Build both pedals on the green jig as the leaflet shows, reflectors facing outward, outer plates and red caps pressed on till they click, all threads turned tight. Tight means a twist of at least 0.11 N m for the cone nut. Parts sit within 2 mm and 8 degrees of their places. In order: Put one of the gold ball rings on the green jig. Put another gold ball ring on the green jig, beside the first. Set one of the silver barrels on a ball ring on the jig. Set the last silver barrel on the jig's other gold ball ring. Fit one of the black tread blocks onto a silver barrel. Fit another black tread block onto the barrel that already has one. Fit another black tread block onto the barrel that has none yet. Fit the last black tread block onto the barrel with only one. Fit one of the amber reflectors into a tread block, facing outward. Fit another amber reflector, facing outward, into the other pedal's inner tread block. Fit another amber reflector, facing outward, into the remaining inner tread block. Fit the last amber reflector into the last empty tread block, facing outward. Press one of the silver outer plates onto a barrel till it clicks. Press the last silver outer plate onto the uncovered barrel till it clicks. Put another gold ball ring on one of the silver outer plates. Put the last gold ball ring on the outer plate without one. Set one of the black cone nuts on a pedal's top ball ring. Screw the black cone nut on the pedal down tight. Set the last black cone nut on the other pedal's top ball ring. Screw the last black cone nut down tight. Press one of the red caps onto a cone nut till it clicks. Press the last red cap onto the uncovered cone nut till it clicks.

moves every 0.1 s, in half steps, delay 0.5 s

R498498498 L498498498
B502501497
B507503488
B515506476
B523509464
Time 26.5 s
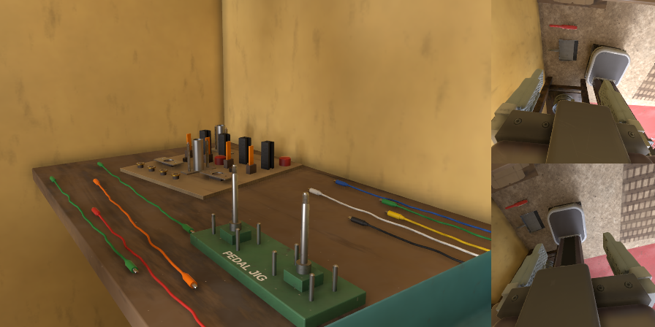C514 R439505323501600500546500411094e405397290 L374520443500600500546501411094e360410400

R508502503 B529511454
B535513445
B540515437
B544516430
B546516426
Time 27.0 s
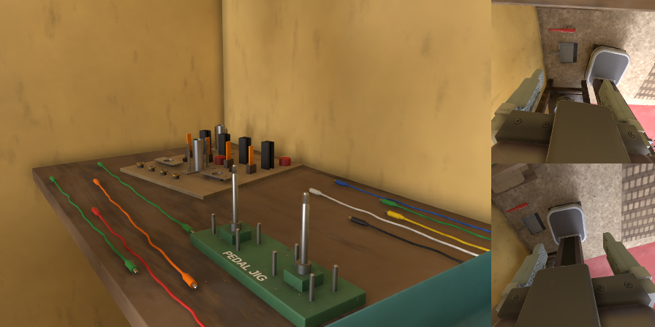C514 R442505321501600500541500409094e406397291 L384520445500600501541501409094e365410403

B547516425
B549517423
B547517426
B545516429
B540514436
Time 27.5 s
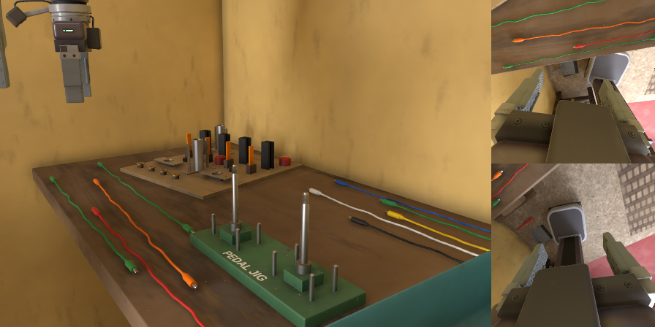C514 R457505317501600500521500402094e416397294 L426520450500600500522500402094e401410412

B536513443
B531512451
B523509462
B516506473
B509504485
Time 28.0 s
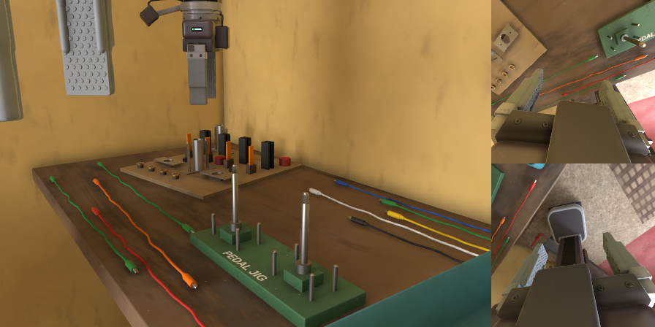C514 R478506304500600500491500400094e429397295 L488520441500600500491500400094e448410413

B503505494
B497515495
B494530491
B492540487
B492542486
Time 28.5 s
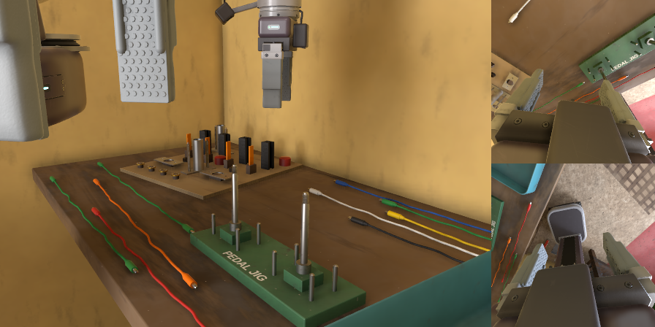C514 R485505296500600500476500403094e437397294 L516520429500600501476501403094e475410407

B493535489
B496521494
hold
hold
hold
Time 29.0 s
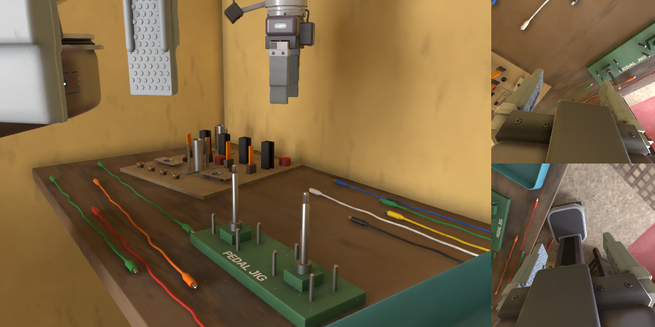C514 R484505307501600500472500404094e437397305 L520520439500600501472501404094e479410416

hold
hold
hold
hold
hold
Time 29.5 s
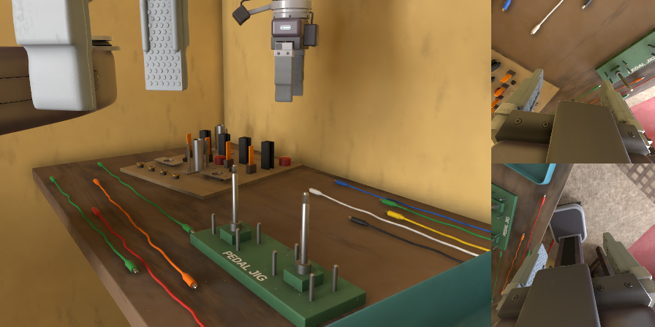C514 R484506312501600500471500404094e437397314 L522519444500600501471501404094e481410424

hold
hold
L493488507500498500500
L482478516500494500460
L459476533500484500460
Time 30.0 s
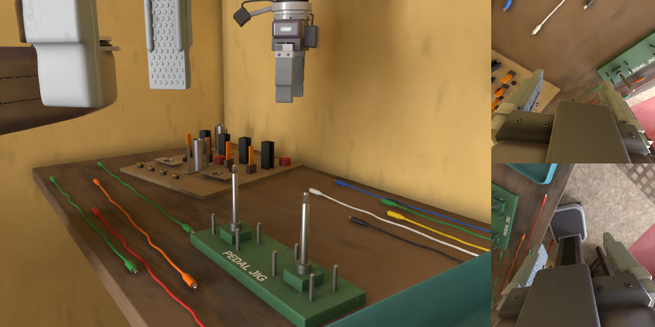C514 R484505314500600499471500404094e437397314 L522520446500600500471500404094e482410425

L438482548500474500462
L427490560500470500500
L420498564500468500500
L421502566501468502500
L421506566501468502500
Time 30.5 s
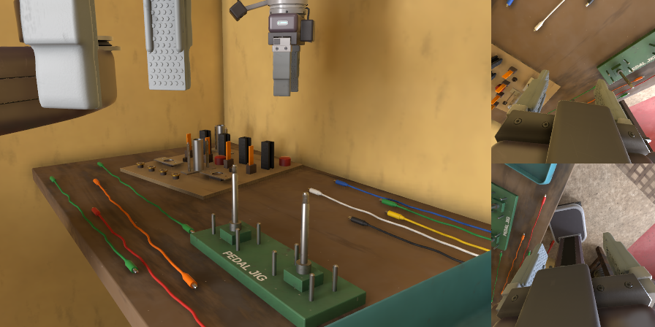C514 R485505314500600500471500404094e437397314 L519517448500600501474501403061e479409425

L421508566501468502500
L421508566501468502500
L420508564501468502500
L422508563501468502500
L421510566501468502500
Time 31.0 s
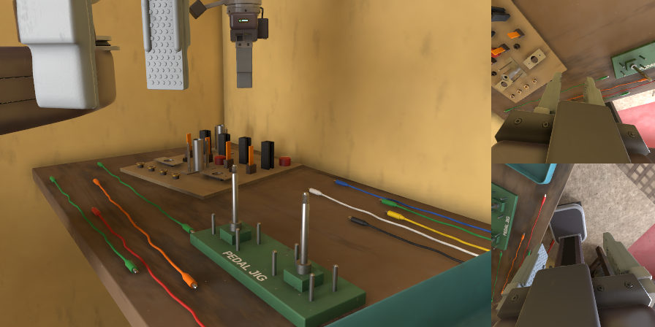C514 R484505314500600500471500404094e437397314 L499516465501600500503500400038e469406432

L423512565501468502500
L426518563502470503500
L434522556504472502500
L452524537503480501500
L474524519501490502500
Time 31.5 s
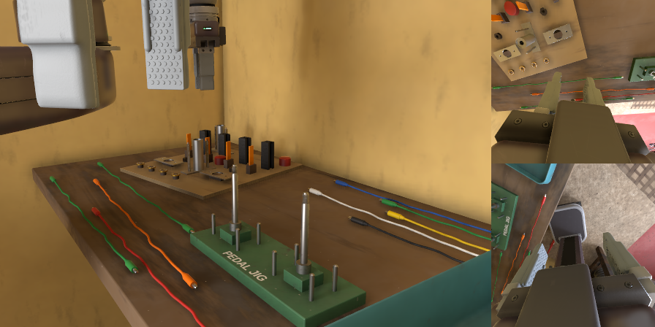C514 R484505314500600500471500404094e437397314 L478519483501600499533499406038e460408442

L490514506
hold
hold
hold
hold
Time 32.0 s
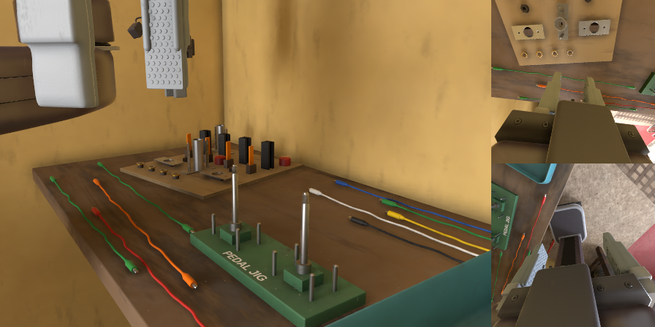C514 R484505314501600500471500404094e437397314 L462525497501600499554499416038e452414453

hold
L499498498
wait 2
R499502498 L498500497
R499514498e500514500 L498512497e500512500
R499528498e500530500 L499526498e500528500
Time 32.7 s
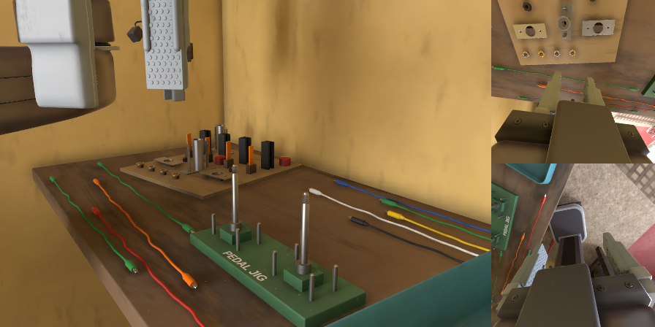C514 R484505314501600500471500404094e437397314 L461526498500600500555500416038e452415455

R499538498e500540500 L499538498e500540500
R499548498e507544500 L499548498e500546504
R499550498e507544500 L501548497e501546506
R501542497e503540501 L502540499e501540502
R501536497e500538500 L499536498e499538498
R498538497e498538501 L499536498e499538498
R499536498e498538501 L499534498e499538498
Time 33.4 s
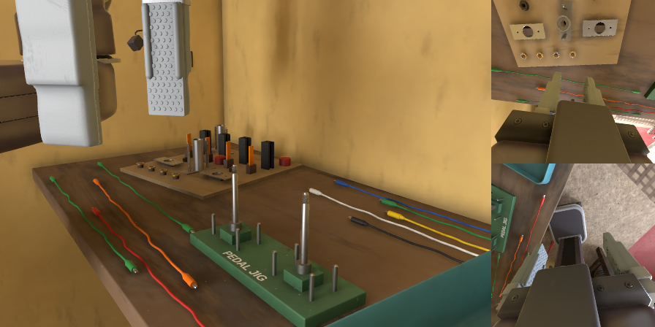C514 R484511314500600500471500404094e437403314 L461532497500600500555500416038e452421455

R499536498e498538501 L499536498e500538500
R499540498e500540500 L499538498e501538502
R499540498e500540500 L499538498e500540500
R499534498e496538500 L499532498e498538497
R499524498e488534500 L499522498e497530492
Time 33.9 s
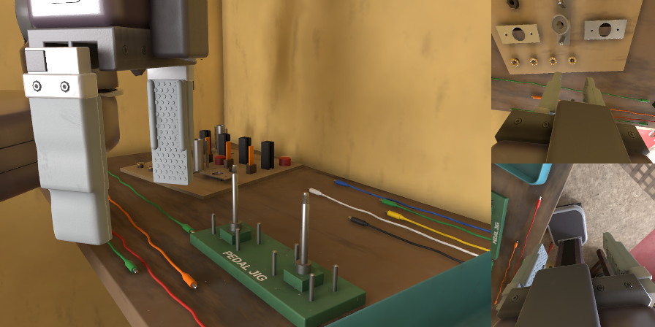C514 R484524314500600500471500404094e438414314 L461544497500600500555500416038e452432455

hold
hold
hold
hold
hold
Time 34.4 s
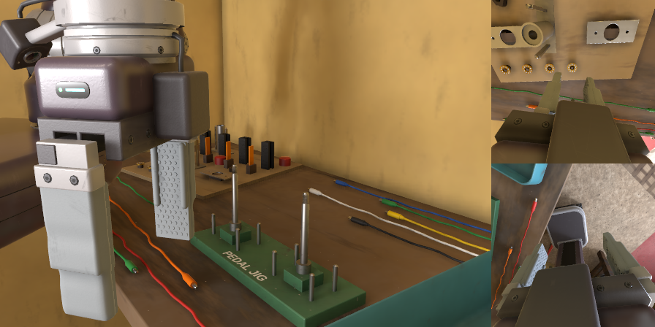C514 R484534314500600500471500404094e438425314 L461555497500600500555500416038e452443455

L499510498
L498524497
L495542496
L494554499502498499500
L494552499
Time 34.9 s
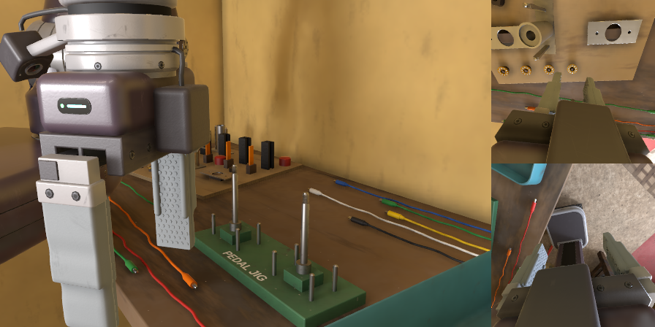C514 R484535314501600500471500404094e437427314 L461556497500600500555500416038e452445454

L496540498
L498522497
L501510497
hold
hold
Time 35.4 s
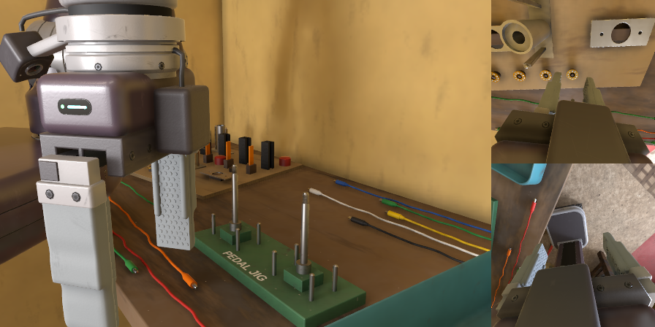C514 R484535314501600500471500404094e437427314 L460565497500600500555500417038e452450459

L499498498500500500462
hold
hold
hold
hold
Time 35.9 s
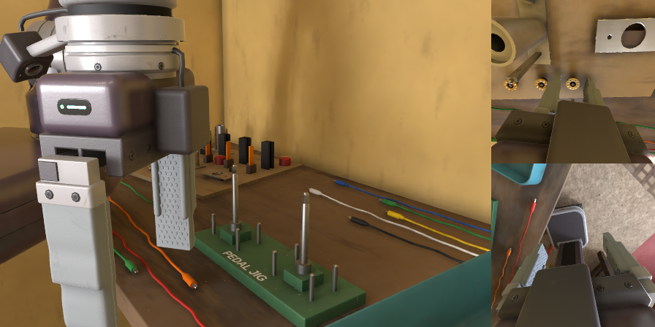C514 R484535314501600500471500404094e437427314 L460571497500600500555500417038e453454462

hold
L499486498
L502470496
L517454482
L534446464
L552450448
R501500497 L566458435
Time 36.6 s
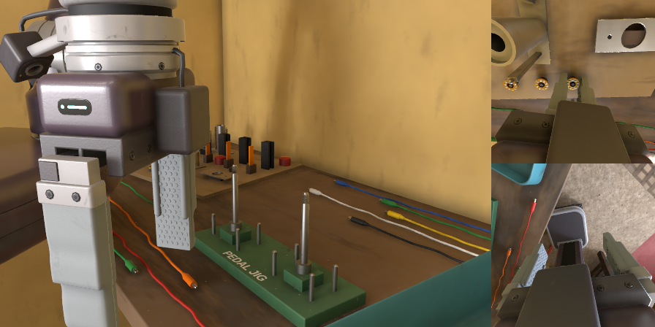C514 R484535314501600500471500404094e437427314 L460571497500600500555500417020e453454462

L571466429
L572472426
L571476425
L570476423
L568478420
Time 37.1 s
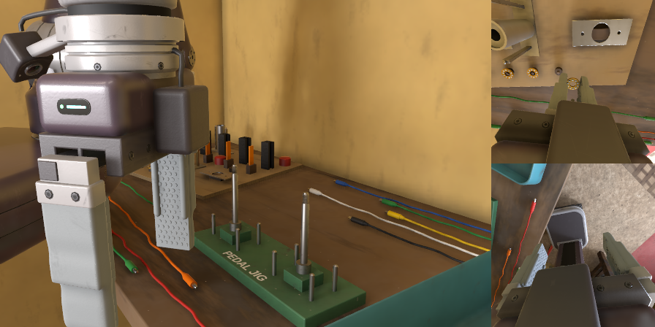C514 R484535314501600499471500404094e437427314 L467560490500600501555501417020e456445453

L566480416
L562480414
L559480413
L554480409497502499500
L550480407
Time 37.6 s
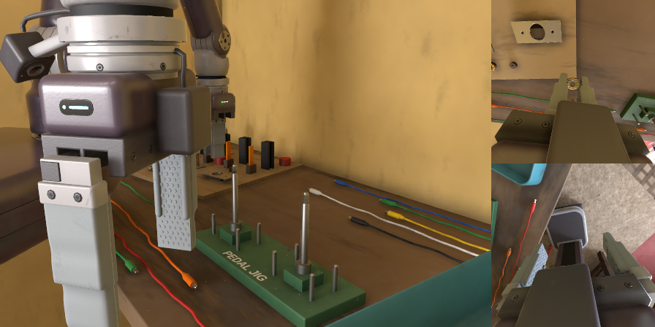C514 R484535314500600499471500404094e437427314 L487552471500600501556501417020e464438438

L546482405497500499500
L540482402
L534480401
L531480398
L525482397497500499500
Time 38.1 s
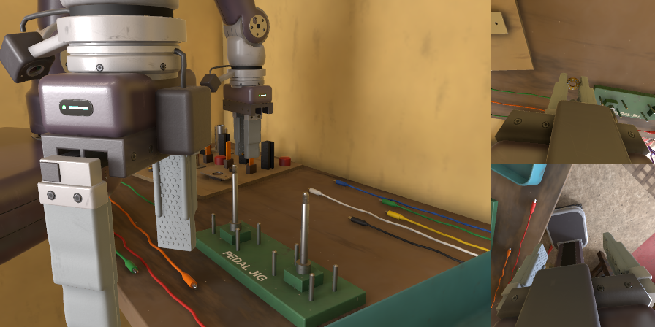C514 R484535314500600499471500404094e437427314 L504547448500600501555501417020e470434424

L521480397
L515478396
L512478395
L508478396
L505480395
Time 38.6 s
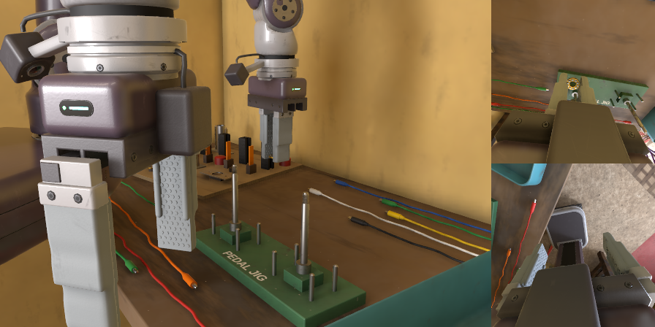C514 R484535314500600500471500404094e437427314 L515542421500600502555501417020e471432411

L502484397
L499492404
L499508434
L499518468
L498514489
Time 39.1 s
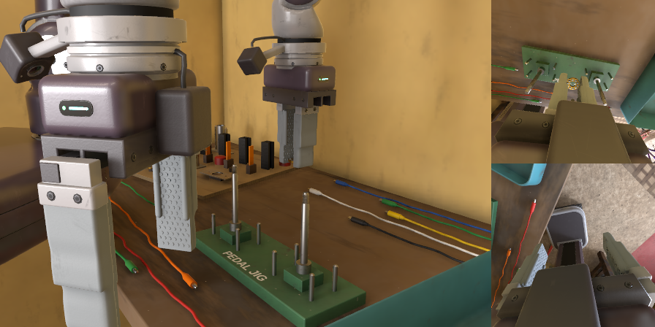C514 R484535314500600500471500404094e437427314 L519537393500600502555501417020e470431400

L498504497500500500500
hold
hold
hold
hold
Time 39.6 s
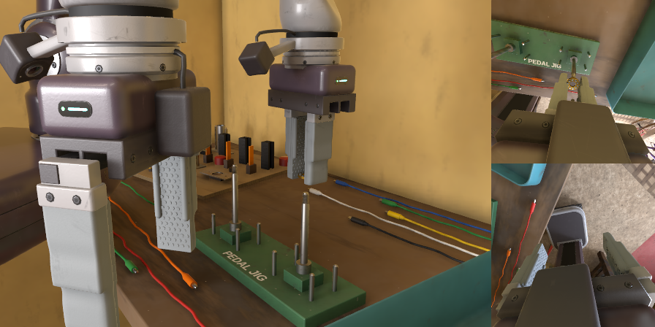C514 R484535313500600500471500404094e437427314 L520537373500600501555501417020e473433392

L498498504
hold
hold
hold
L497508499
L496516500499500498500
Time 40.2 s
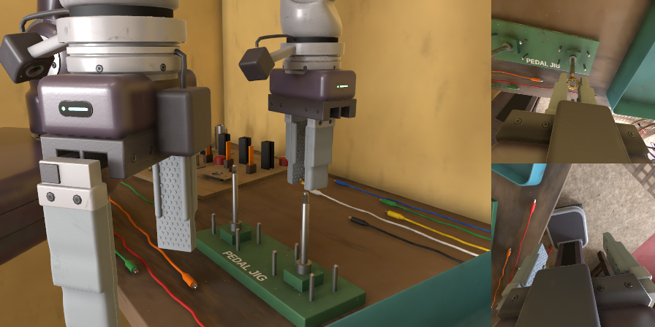C514 R484535314500600500471500404094e437427314 L520538373500600501555501417020e473433391

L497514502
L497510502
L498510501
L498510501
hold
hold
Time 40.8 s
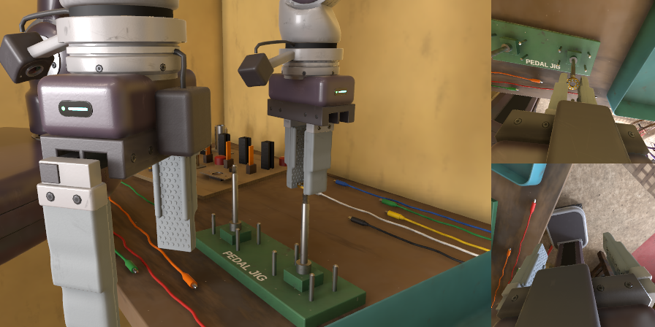C514 R484535314500600500471500404094e437427314 L520540373500600501555500417020e474434391

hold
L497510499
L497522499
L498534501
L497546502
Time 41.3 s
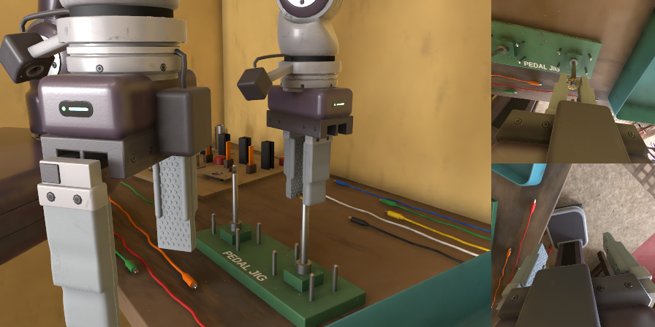C514 R484535314500600500471500404094e437427314 L520542373501600500555500416020e475435391

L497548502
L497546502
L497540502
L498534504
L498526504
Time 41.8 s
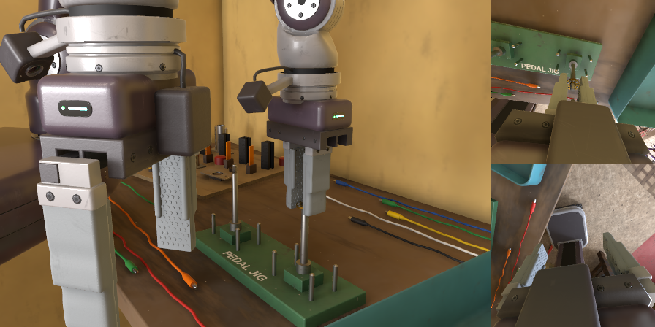C514 R484535314500600500471500404094e437427314 L520547373501600500555500417020e478437390

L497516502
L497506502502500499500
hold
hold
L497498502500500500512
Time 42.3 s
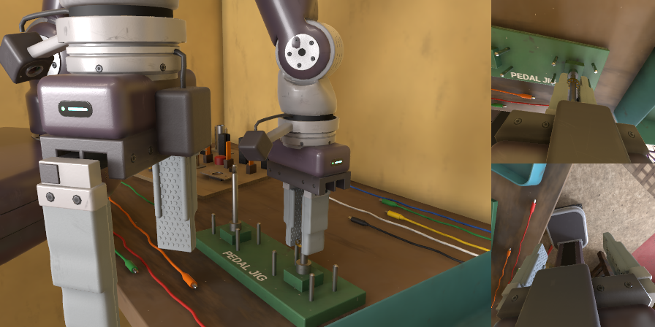C514 R484535313500600500471500404094e437427314 L520559373501600500555500416020e485443387

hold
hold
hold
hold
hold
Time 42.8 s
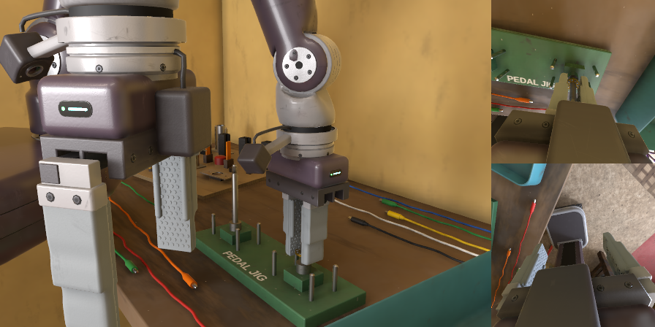C514 R484535313500600500471500404094e437427314 L520561373501600500555499416020e486445386

L498482501
L498464501
L500442500
L497424499
L497414499
L499416506
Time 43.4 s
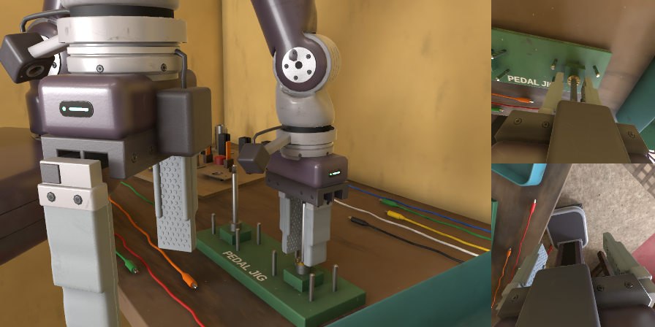C514 R484535314500600500471500404094e437427314 L520561373501600500555500416032e486445386

L499430532
L499448562501500502506
L497476585
L494500600
L493512606
